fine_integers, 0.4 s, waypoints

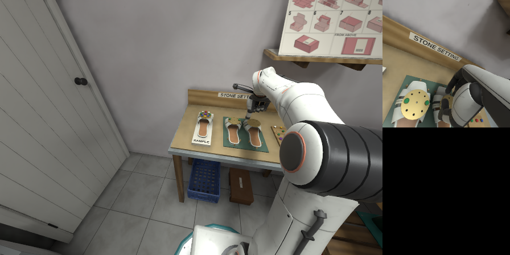R 716 -58 924, 0 1 -100, 92 -38 -1, 6, tips 24 46 155, 25 87 157, 9 62 105, -14 58 91, -30 56 81. Base. Camera 25 171 1364, 76 14 -64, 18 -98 0
71638,-5817,92422,-26070,-17384,-5,646,2434,4629,15504,2519,8652,15694,867,6159,10469,-1370,5791,9110,-3030,5612,8139,0,0,0

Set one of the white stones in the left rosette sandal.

73321,-21229,90086,-26184,-17307,52,640,2412,4588,15503,2514,8614,15678,834,6204,10534,-1370,5691,9310,-2956,5503,8486,-1,-1,-1
